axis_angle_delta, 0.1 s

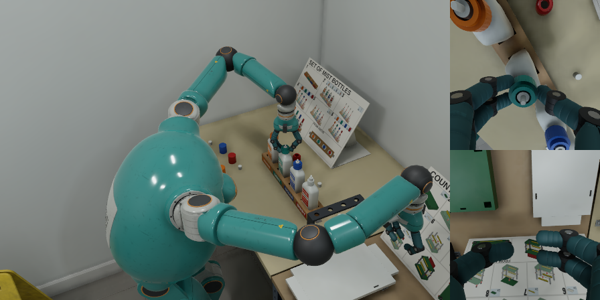R 585 -359 1033, 1 -1 -100, -21 98 -1, 22, tips 0 -20 129, 12 19 131, -12 19 130. L 426 233 937, 0 1 -100, 93 -37 0, 24, tips 0 21 145, 12 -20 146, -12 -21 146. Base. Camera 52 -1117 2078, 8 77 -63, 98 -17 -8

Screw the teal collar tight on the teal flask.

right position: 0.0 0.0 0.0; gripper: 2.2; thumb: 0.0 -0.1 0.0; index: 0.0 0.0 0.0; middle: 0.0 0.0 0.0
left position: 0.0 -0.1 -0.1; rotation: 0.00 0.00 -1.00 29.0; gripper: 0.9; thumb: 0.0 -1.5 -0.6; index: 0.0 1.3 -0.5; middle: 0.0 1.2 -0.4
base: 0.0 0.0 0.0
